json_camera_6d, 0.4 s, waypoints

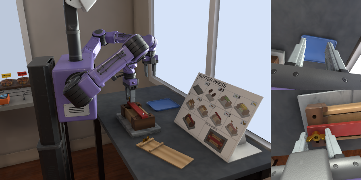R -27 49 1470, 3 94 34, 43 29 -85, 41. L 97 -105 1698, 3 94 33, 93 -15 33, 44. Base. Camera 651, -3 -94 -33
{"right": {"position": [-0.027, 0.049, 1.470], "rotation": [0.901, -0.170, 0.400, 0.434, 0.291, -0.853], "gripper": 0.041}, "left": {"position": [0.097, -0.105, 1.698], "rotation": [-0.365, -0.300, 0.882, 0.931, -0.148, 0.335], "gripper": 0.044}, "base": [0.000, 0.000, 0.000]}

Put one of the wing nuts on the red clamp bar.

{"right": {"position": [-0.027, 0.051, 1.472], "rotation": [0.999, -0.043, 0.029, 0.041, 0.334, -0.942], "gripper": 0.001}, "left": {"position": [0.097, -0.105, 1.698], "rotation": [-0.365, -0.300, 0.882, 0.931, -0.148, 0.335], "gripper": 0.044}, "base": [0.000, 0.000, 0.000]}
